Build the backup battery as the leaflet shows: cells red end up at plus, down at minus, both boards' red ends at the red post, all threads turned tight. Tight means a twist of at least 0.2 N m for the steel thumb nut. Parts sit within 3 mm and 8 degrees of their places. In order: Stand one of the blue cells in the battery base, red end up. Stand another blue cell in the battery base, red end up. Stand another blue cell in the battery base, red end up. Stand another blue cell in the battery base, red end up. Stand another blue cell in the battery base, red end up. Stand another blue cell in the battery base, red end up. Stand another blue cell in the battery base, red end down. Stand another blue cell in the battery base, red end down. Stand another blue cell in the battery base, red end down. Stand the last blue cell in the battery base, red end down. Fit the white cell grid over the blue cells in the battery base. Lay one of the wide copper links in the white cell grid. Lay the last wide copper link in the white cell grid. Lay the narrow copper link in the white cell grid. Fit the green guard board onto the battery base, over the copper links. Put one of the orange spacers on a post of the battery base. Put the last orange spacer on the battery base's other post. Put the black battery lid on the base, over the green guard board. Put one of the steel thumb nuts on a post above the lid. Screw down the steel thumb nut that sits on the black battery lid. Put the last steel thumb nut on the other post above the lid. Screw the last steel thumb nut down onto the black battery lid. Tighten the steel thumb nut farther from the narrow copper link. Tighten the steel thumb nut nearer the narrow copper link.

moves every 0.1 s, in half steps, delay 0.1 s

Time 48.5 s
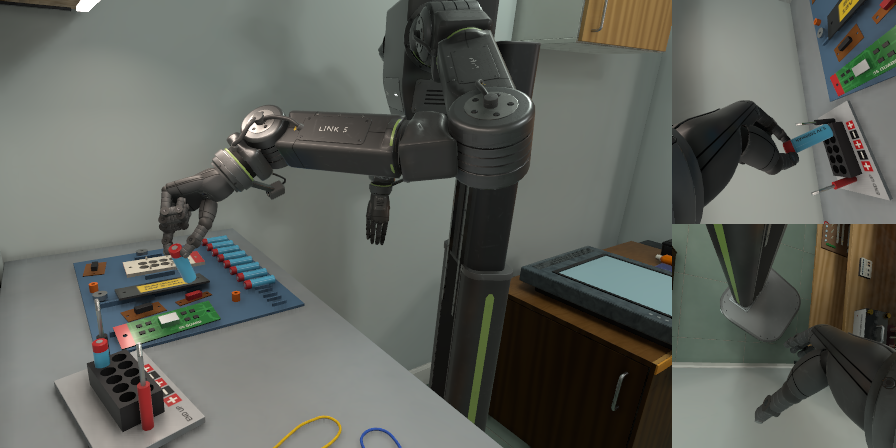C518 R536611567501580560495560420081t513490603i518589604m503590605r489590602l476588586e600533574 L448563390484576437597500475006t513475604i513449606m505462553r492465547l482465543e546522384

L476498430458472506500
L476502430458472506500
L477506428458472503500
L476516430457472500500
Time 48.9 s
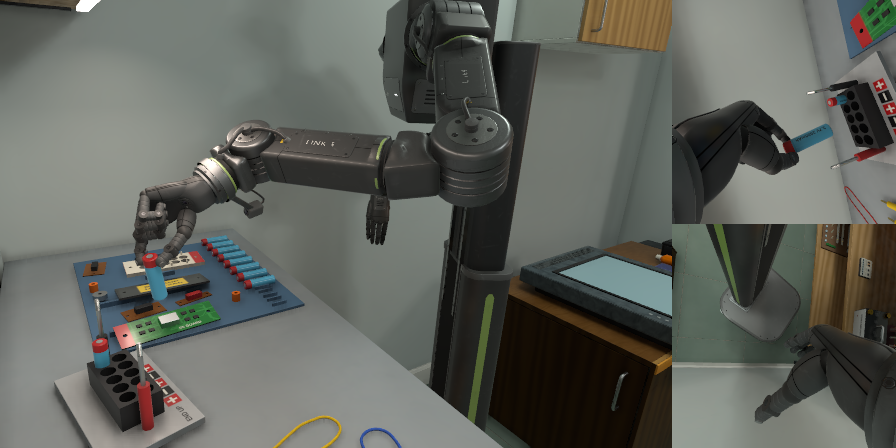C518 R536611567501580560495560420081t513490603i518589604m503590605r489590602l476588586e600533574 L444562377492559420600500490006t513475604i513449606m505462553r492465547l482465543e542529388

L478540436462474499500
L482566448467478498500
L487588466477486499500
L494598482
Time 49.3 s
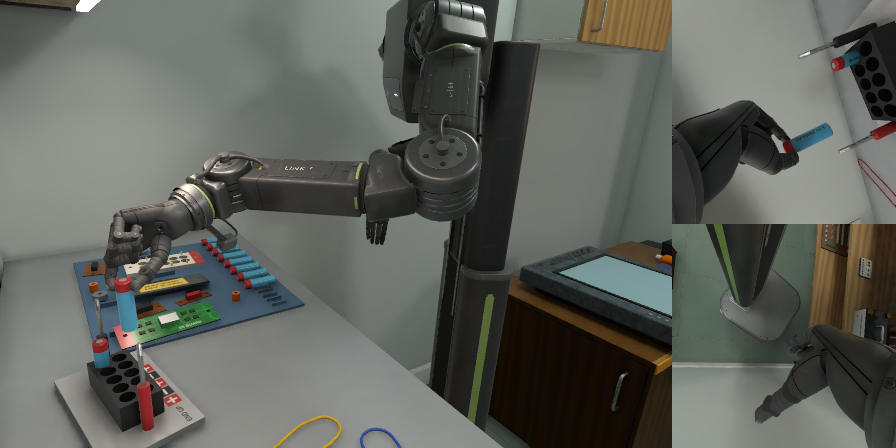C518 R536611567501580560495560420081t513490603i518589604m503590605r489590602l476588586e600533574 L441566366504541409600500505006t513475604i513449606m505462553r492465547l482465543e535536394

L498594496
L500582503498500499500
L502554504e487514518
L502528504
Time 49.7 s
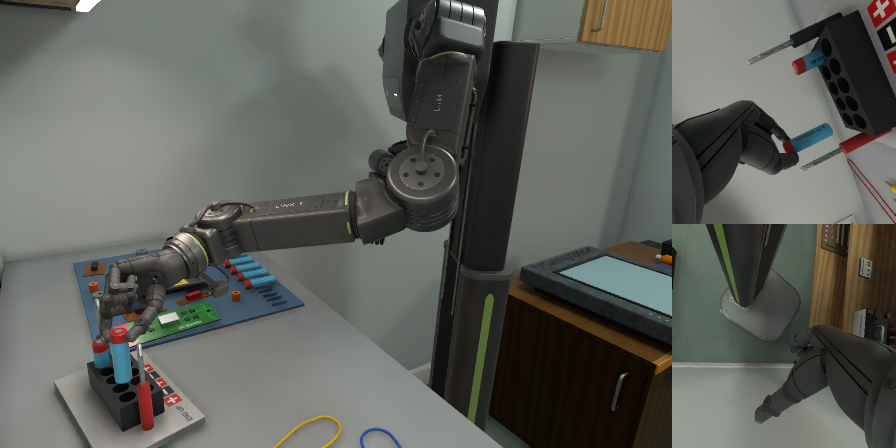C518 R535611567501580560495560420081t513490603i518589604m503590605r489590602l476588586e600533574 L440581363507536407600501508006t513475604i513449606m505462553r492465547l482465543e532542400

hold
hold
hold
hold
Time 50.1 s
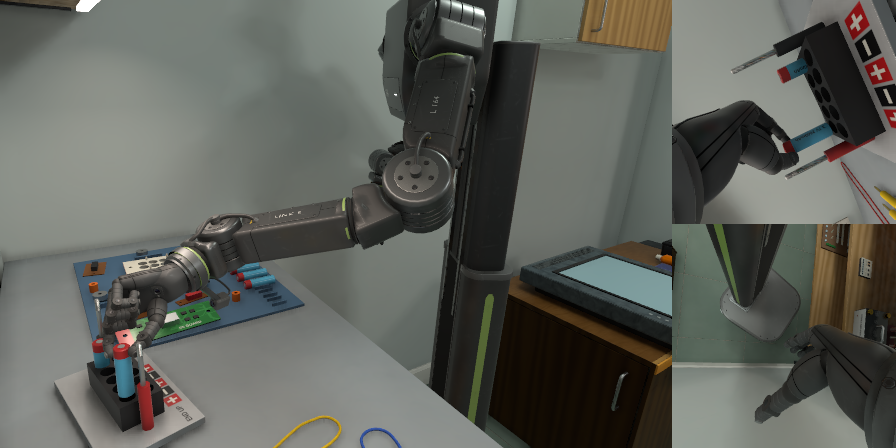C518 R536611567501580560495560420081t513490603i518589604m503590605r489590602l476588586e600533574 L440584363507536407600500508006t513475604i513449606m505462553r492465547l482465543e531543401

L502498501504500498500
L500500500507500498500
L501504498507500498500
L500510500506500500500
L502512501
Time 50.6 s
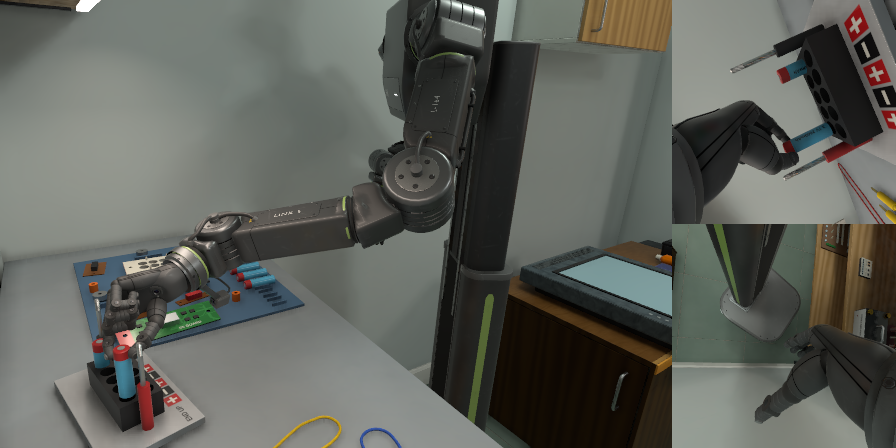C518 R536611567501580560495560420081t513490603i518589604m503590605r489590602l476588586e600533574 L440585363508539408600499508006t513475604i513449606m505462553r492465547l482465543e531542401

L500512503
hold
hold
L502500501
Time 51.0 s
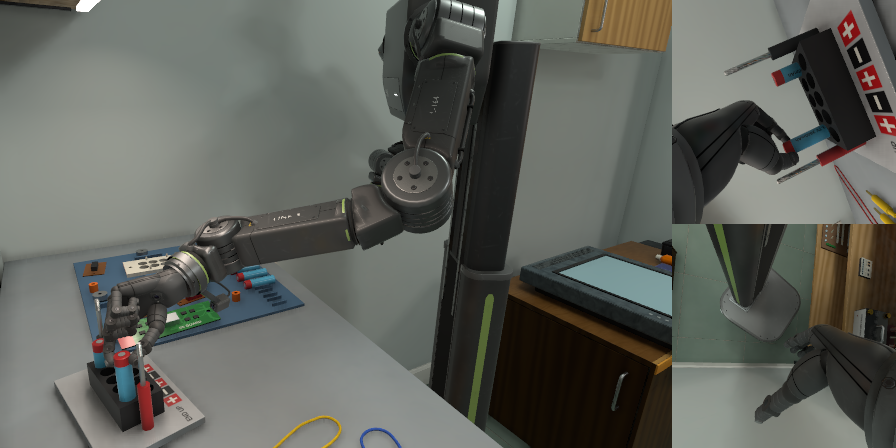C518 R535611567501580560495560420081t513490603i518589604m503590605r489590602l476588586e600533574 L440587363508540408600499508006t513475604i513449606m505462553r492465547l482465543e531543402

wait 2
L502514501t501494499i501507498
L502526501t499500500i500501500
L502534501t500501500i500499500
L502530501t500501500i500498500
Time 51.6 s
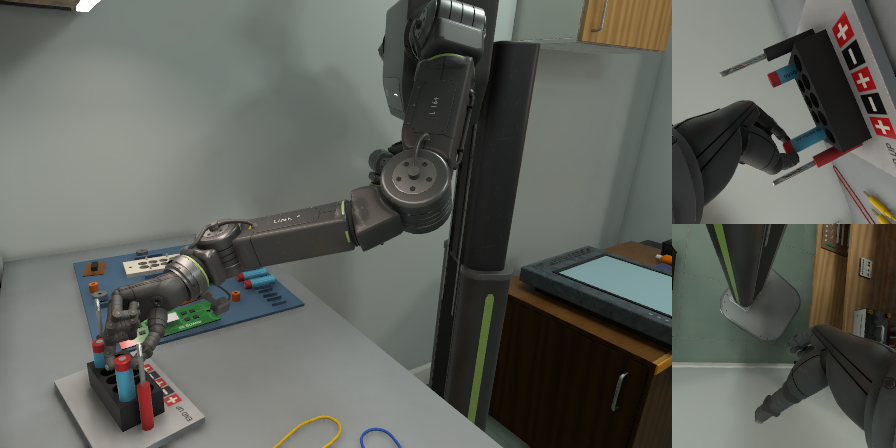C518 R536611567501580560495560420081t513490603i518589604m503590605r489590602l476588586e600533574 L440589363508539408600499508007t513476605i513449606m505462553r492465547l482465543e530543402

L502520504t500502500i500498500
L502504504t500502500i500497500
L500478503t500503500i500497500
L502450501i500496500m500500502r500500501l500500501
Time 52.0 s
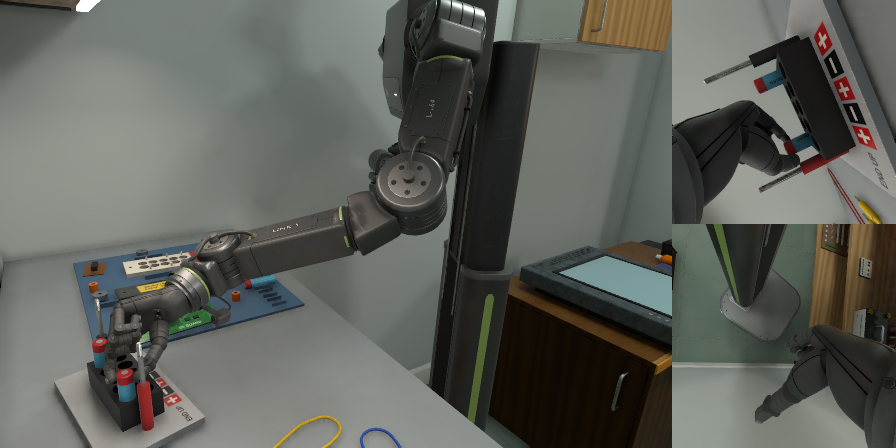C518 R535611567501580560495560420081t513490603i518589604m503590605r489590602l476588586e600533574 L441593363508539408600499508011t513478605i513446606m505462553r492465547l482465543e529545404

L502424501t500500499m500502504l500502504
L503410503t500499500i500499499m500502506r500501505l500501503
L504400511504504501500m500501506r500501504l501502504
L506400524510508501500m500500502l500500503e523458454
